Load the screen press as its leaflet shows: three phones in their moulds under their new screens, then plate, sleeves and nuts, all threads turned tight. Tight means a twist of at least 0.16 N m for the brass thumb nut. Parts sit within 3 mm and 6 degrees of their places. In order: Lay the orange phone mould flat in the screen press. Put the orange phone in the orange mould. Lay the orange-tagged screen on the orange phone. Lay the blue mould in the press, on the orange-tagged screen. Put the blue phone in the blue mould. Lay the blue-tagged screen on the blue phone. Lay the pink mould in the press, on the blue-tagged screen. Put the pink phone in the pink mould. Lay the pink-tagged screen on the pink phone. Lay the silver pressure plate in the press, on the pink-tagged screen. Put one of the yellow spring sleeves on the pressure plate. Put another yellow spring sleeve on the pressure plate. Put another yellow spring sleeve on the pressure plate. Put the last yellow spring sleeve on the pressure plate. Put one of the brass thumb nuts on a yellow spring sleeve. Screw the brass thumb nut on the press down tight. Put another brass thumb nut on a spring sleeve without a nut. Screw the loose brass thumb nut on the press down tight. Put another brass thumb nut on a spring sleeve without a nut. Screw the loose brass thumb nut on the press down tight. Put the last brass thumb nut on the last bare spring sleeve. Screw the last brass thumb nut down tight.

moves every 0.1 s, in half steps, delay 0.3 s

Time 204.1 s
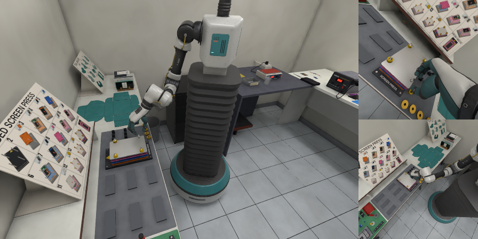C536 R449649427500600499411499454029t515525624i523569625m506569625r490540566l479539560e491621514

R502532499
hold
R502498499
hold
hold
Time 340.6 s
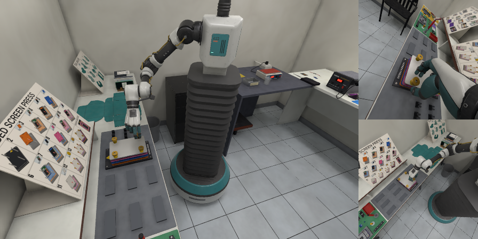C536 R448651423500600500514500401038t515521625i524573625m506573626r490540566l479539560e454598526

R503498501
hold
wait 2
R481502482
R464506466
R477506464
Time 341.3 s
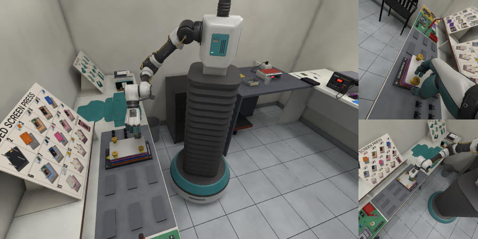C536 R448652423500600500514500401038t515520625i524573625m506573626r490540566l479539560e454598526

R505502478
R525500497
R531498510
R534498511
R534496502
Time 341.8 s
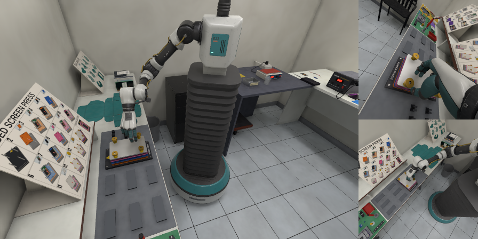C536 R444653418500600500514500401038t515520625i524573625m506573626r490540566l479539560e457602519

R531496486t506504500
R528496474t507507499
R527496472t506510499
R527494481t502512498
R513492514t499509499
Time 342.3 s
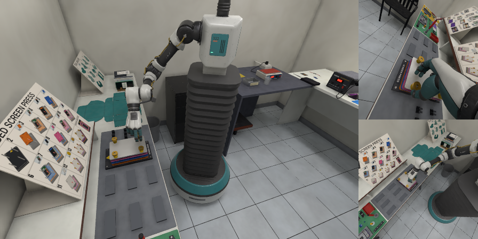C536 R451653419500600500514500401045t513513625i524573625m506573626r490540566l479539560e461605520

R495492546t497500500
R466494551t497497501
R445500530
R442502494
R456502467t499499500
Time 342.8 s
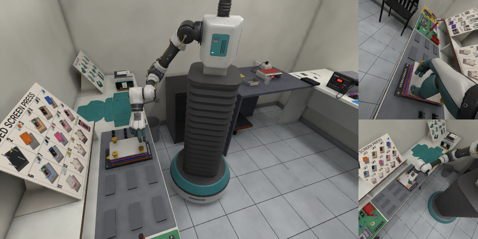C536 R454652419500600500514500401034t517524624i524573625m506573626r490540566l479539560e462606522

R487500462
R512500474
R528500498
R530498513
R534498511t503501500
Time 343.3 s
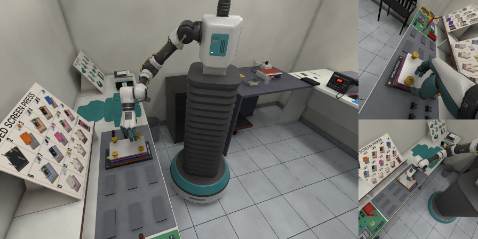C536 R443653418500600500514500401038t515521624i524573625m506573626r490540566l479539560e455601520

R534496502t506501500
R531496486t508503500
R528496474t508506500
R529496471t506509500
R527494483t502512499
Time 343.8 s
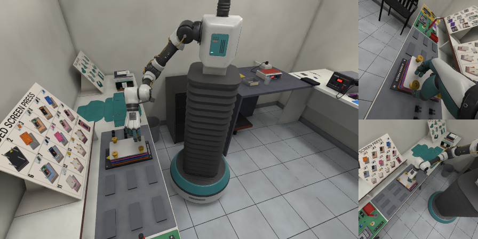C536 R449653419500600500514500401043t510515624i524573625m506573626r490540566l479539560e460604521

R514492516t500510499
R495490546t497501500
R472490548t497497500
R458492528t497496500
R468494508
